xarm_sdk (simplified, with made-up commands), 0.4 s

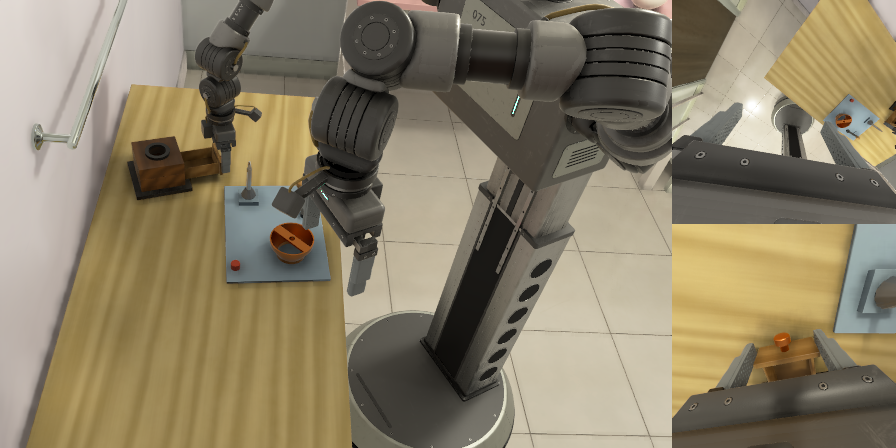R 417 -525 38, -1 0 -100, 14 99 0, 80. L 581 252 554, 0 0 -100, 0 -100 0, 110. Base. Camera 921 727 1194, -41 -57 -71, -87 48 11
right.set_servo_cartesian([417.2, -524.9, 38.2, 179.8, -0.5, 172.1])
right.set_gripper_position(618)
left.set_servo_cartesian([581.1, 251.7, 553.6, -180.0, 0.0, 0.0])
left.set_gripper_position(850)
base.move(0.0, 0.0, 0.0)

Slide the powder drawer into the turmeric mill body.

right.set_servo_cartesian([425.2, -526.3, 38.7, 179.8, -0.4, 172.1])
right.set_gripper_position(542)
left.set_servo_cartesian([581.1, 251.9, 553.6, -180.0, 0.0, 0.0])
base.move(0.1, 0.0, 0.0)
